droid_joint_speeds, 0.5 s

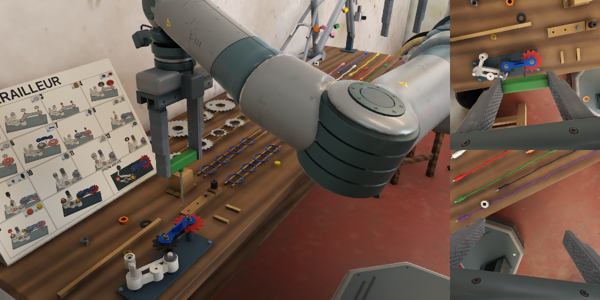R joints 122 94 -92 130 -72 114 -106, 326 -500 1009, 0 0 -100, -56 -83 0, 128. L joints 76 89 -59 109 95 -107 18, 424 584 970, 0 1 -100, -4 -100 -1, 71. Torso joints 607. Base. Camera 3 1075 1323, 49 -74 -46, -83 -56 0

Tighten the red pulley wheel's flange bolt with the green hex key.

[0.00, 0.00, 0.00, 0.00, 0.00, 0.00, 0.00, 0.00, -0.06, -0.02, 0.04, 0.05, 0.00, 0.01, 1.16, 0.52, 0.000, 0.000, 0.000, 0.000]
